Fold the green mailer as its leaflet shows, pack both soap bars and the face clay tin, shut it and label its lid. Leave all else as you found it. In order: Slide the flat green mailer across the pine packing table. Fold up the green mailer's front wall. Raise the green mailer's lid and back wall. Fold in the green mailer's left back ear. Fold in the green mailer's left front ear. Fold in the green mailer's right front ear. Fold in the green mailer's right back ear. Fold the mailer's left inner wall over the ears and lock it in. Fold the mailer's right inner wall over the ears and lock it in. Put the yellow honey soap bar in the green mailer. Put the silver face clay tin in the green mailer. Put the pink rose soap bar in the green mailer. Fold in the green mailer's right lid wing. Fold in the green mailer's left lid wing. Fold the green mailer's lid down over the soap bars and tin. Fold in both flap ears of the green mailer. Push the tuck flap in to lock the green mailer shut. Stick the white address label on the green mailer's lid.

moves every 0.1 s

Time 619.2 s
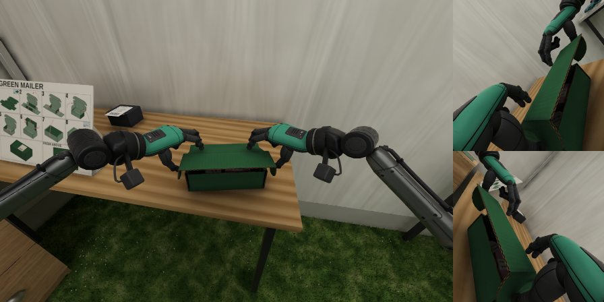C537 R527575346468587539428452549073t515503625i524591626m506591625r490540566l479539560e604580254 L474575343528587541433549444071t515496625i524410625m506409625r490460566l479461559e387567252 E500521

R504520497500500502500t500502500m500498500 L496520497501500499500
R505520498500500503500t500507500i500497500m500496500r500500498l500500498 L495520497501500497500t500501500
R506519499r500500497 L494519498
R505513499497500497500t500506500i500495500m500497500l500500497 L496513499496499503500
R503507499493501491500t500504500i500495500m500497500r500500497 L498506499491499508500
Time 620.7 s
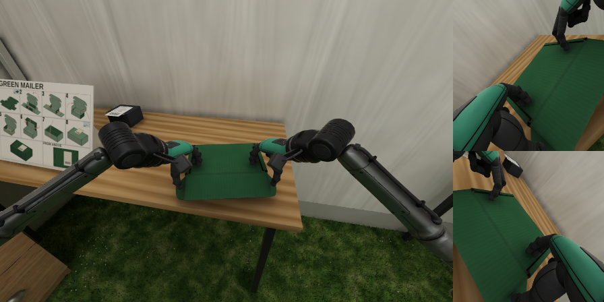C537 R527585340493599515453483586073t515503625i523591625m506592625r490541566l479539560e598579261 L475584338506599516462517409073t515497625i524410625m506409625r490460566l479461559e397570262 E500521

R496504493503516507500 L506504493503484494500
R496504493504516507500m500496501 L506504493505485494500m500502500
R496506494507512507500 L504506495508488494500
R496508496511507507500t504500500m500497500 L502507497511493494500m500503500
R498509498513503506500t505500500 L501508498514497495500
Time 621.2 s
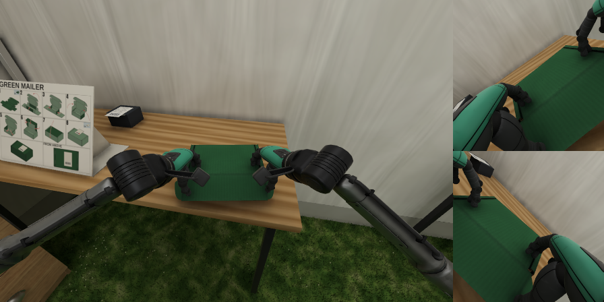C537 R525586338486595529477468592073t510503624i523591625m507591626r490541566l479539560e598585254 L477586336512595530487532406073t515497625i524410625m506408625r490460566l479461559e397576258 E500521

R498509499513501506500t507500500 L500508499514499496500m500503501
R498507500509500504500t508500500 L500506500509501498500m500503501
Rt509500500
R498504501m500501500 Lm500503500
Rt510499501 L500502501500500500500
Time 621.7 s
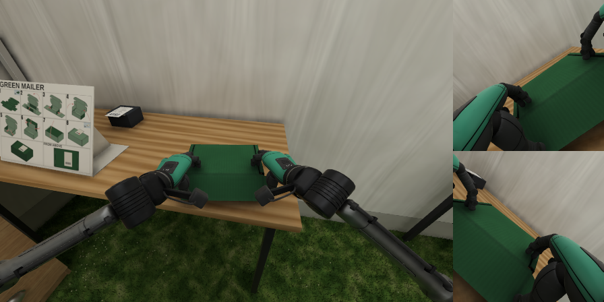C536 R525588338481589541479456587071t512504624i523591625m507589625r490541566l479539560e600588247 L477588337515589543489545411073t515497625i524410625m506408626r490460566l479461559e395578253 E500521

Rt509499501m500502500 L500502500m501504500
Rt509499501m499501500
Rt509499501m499501500
R498504501503499501500 L500503501501501500500
R498506501507499502500 L500505502505502499500
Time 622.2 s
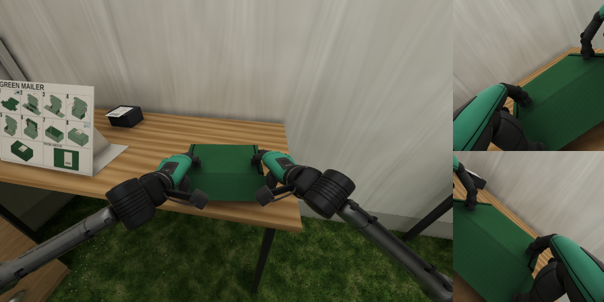C536 R525588338481589541479455587072t514504624i523591625m506591625r491541566l479539560e600588247 L477588337515588544489546412072t515497625i524410625m507409626r490460566l479461559e395578252 E500521

R499508502509499503500t509499500 L499506502509502498500m500504500
R498509503510498504500 L499507502510502498500
R498508503509498503500t507498500 L499506502507502499500
R499506502505499502500
Rt504498500 L500503502501501500500m500502500
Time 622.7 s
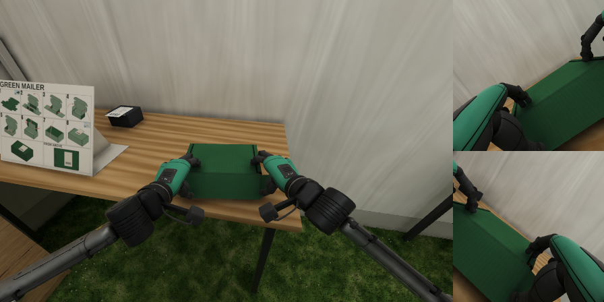C536 R525589340476581553479442579072t518504625i523591625m506591625r490541566l479539560e602590241 L477589338519581556489558419072t515497625i524410625m506410625r490460566l479461559e393580247 E500521

hold
Rt503498500
Rt502498500 Lm500501500
R498504501499500500500t502497500 L500502501498500500500
R498502500498501499500t501497500 L499500500496500501500
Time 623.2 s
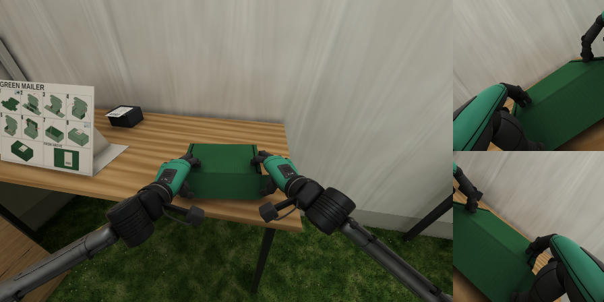C536 R525589339476582552480443580073t518503625i523591625m506591625r491541566l479539560e602590241 L477589338519581556489558419072t515497625i524410625m506410625r490460566l479461559e393581247 E500521

R498500500496502499500t501497500m501499500 L499498500494500501500m500501500
R497499499495502499500t500498500 L499497500493500502500m500501500
R497498498494502498500t500498500 L498497499493500502500m500501500
R497498498494501498500e498496511 L498497499494500501500e498492508
R497498498494501498500t501499500 L498496500493500501500m499500500
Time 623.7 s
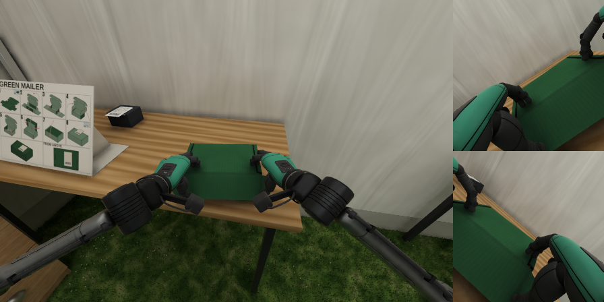C537 R524588338480587545481452586074t515502624i523591625m507591625r490541566l479539560e600589245 L477588337517587546488548413072t515497625i524410625m507410625r490460566l479461559e393578250 E500521

R497497499493502498500 L498496501492500502500
R496497499492503498500 L497495502492501502500m500499500
R496496500492503498500t501500500 L497495502492501502500
R495496499492503498500t502501500 L497496502492501502500
R495496499491503498500 L497496503491501502500
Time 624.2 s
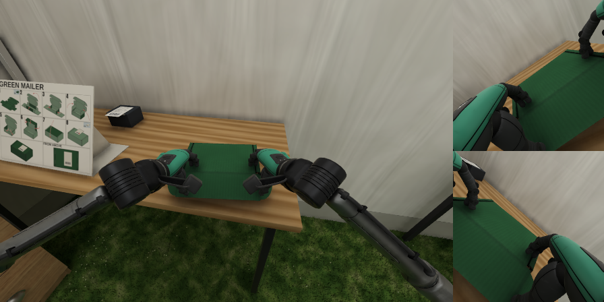C537 R522586337486594532483466592075t515501624i523591625m507591625r490541566l479539560e596588253 L475586337514594532485534407072t515497625i524410625m506409625r490460566l479461559e394574256 E500521

R495496499491503498500t502502500 L496496503491501502500
R494496500491503498500m499499500 L496496504491502502500
R494497500491503498500t502502500 L495497504491502502500
R495497501492503498500t499501500 L495497505492502502500
R497498500493503498500 L497498503493501502500
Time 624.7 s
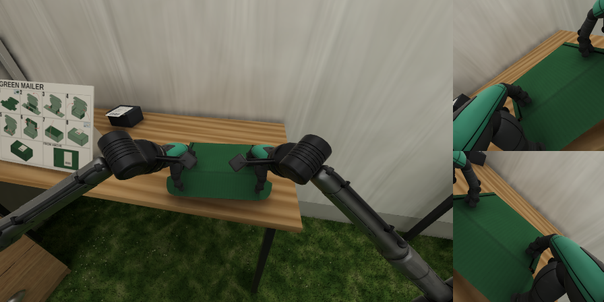C537 R520585336491598518487481597072t516503624i523591625m506590625r490541566l479539560e588586262 L473585339511598517481519404072t515497625i524410625m507409625r490460566l479461559e396571261 E500521

R498500500495501499500 L499499502495501501500
R499501500497500500500m501500500 L500501501497500501500m499501500
R500501500 L500501500
Rm501500501
Rm501499501 Lm500501501
hold
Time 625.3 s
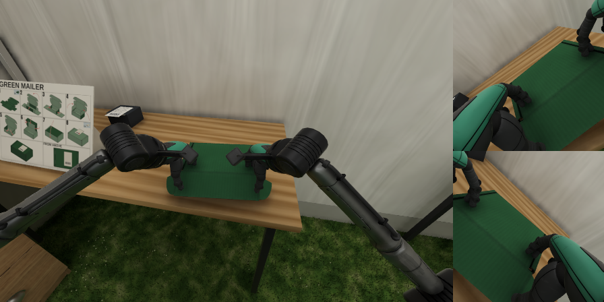C537 R520585336491599514488485598073t515503624i523591625m506591625r491541566l479539560e586586264 L473584339509599514480515403072t515497625i524410625m506409625r490460566l479461559e397570263 E500521

R501502501500497499500 L498501502500503500500
R502502504502491498500 L494502505502509501500
R503502505503486498500 L491502507503513501500
R504501506504484498500 L490502508503516502500
R505501506505483498500 L490501508504517502500
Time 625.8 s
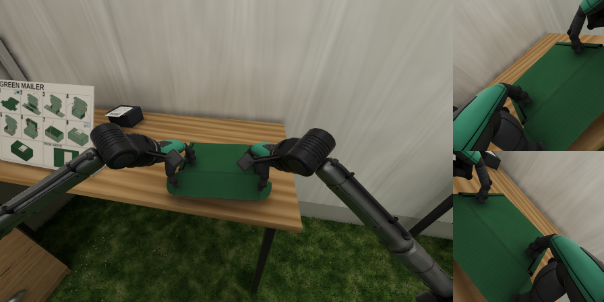C537 R521585338491598517471481594072t515503624i523591625m507590625r490541566l479539560e591585263 L470585341510598516464518409072t515497625i524410625m506411626r490460566l479461559e393569260 E500521

R505502507506483498500m499501500 L490501508505518501500m500499500
R506502506507483498500 L492501507507517500500m500499500
R507502505509484499500 L493501506508516500500
R507503504509484500500 L495502506509516500500
R507504504509485500500 L495503506509516500500
